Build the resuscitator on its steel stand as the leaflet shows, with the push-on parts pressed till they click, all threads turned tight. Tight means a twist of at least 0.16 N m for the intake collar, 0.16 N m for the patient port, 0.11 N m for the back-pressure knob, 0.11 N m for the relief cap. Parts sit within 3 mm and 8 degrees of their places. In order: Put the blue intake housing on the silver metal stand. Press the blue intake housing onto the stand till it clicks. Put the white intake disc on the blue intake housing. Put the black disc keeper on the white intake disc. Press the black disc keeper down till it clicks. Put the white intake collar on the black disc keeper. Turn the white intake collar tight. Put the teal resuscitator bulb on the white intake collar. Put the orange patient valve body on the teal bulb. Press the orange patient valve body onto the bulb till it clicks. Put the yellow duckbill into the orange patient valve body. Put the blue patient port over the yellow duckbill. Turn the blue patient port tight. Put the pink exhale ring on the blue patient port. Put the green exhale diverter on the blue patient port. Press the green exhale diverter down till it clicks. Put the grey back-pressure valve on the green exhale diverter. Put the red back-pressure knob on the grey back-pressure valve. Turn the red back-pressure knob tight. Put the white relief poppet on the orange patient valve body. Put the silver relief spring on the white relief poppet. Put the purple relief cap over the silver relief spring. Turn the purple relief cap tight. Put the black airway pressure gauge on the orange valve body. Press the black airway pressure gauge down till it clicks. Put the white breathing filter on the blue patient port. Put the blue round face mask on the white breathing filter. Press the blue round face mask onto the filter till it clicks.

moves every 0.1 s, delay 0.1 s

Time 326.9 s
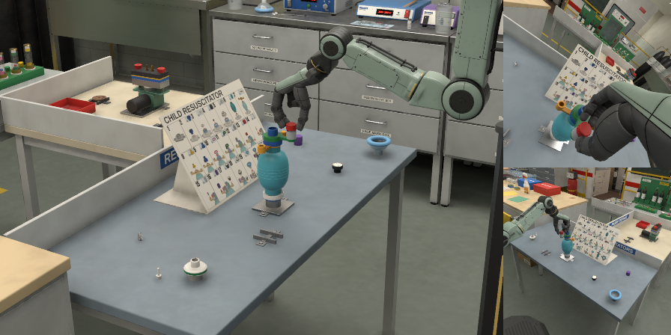C522 R523678761500600500418500557030t519531648i531581650m508581650r487548577e624645710

R500500501499470500500r500500501
R500500501499469500500r500500501
R500499501500468501500
R500500501500467500500
R500500501500464499500
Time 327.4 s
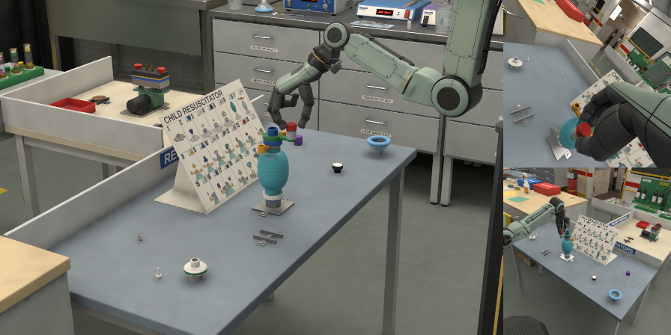C522 R523678761500600500400500501031t519531648i531581650m508581650r487548580e618644715

R500500501500461500500t501501500i500499500m500498500
R499500501499458500500t501502500
R499500501499456499500t501500500m500499500
R500500501500468499500t500502500i499499500m500498500
R500500500500487499500t500501500i500499500m500500499
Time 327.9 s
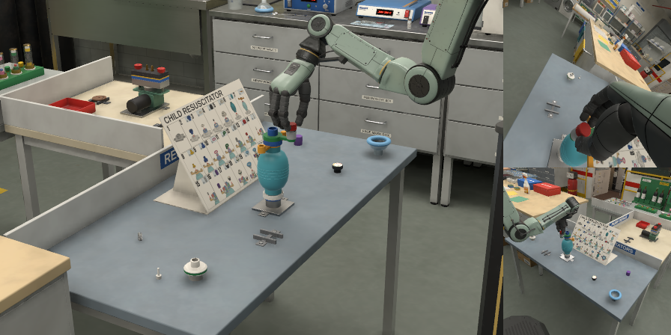C522 R523678761499600500427499432028t520532648i531580650m508580650r487548580e604640730

Rt500501500m500500499
Rt500499500m500499500
Rt500503500i500496500m500496501
Rt500504500i500495500
Ri500495500m500495500
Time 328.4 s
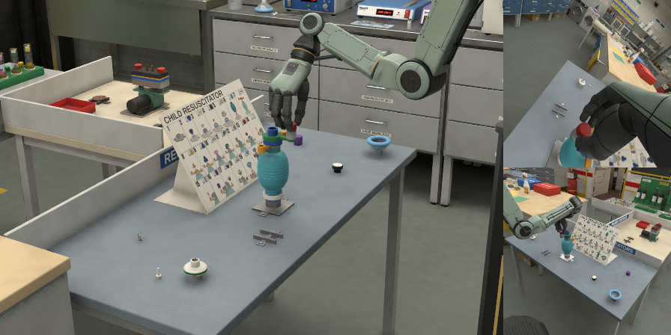C522 R523677761500600500435500424026t520533648i531579650m508578650r487548580e601639732

Rt499500500m500499499
Rt500508498i499496499m500495498r500500498
Rt501517495i498493497m500492496r500500496
Rt502523493i498490497m499489496
Rr500500496
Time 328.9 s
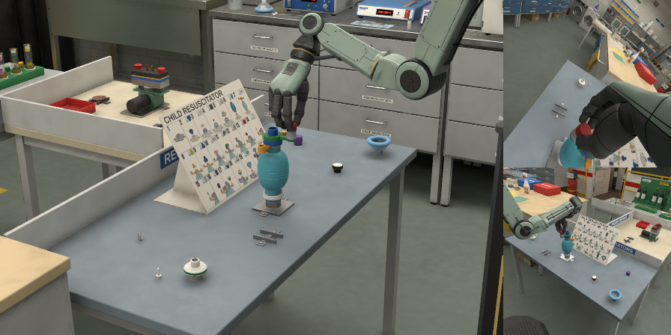C522 R523678761500600500435500424020t520536648i531575650m508575650r487548578e601639732

R500500500500514500500i499490497m499489496r500500497
R501500500500532500500r500500497
R501500499500541500500r500501497
R501500499500542500500i498490497r500501497
R500500499500541500500
